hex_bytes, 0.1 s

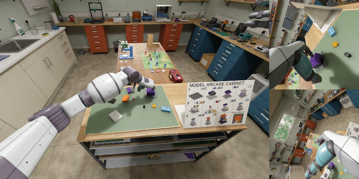R 383 52 407, -74 12 66, 65 38 66, 119, tips 21 -14 152, 30 130 154, 6 130 155. L 91 582 616, -1 91 42, -100 3 -9, 58, tips 22 -3 154, 22 -110 155, 8 -54 93. Camera 670, 0 69 73, 100 0 0

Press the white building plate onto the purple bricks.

8008008008008008000008008008008008008008008008008948FB7B17C58647649E97FF7E37FF80D8367B3800800800
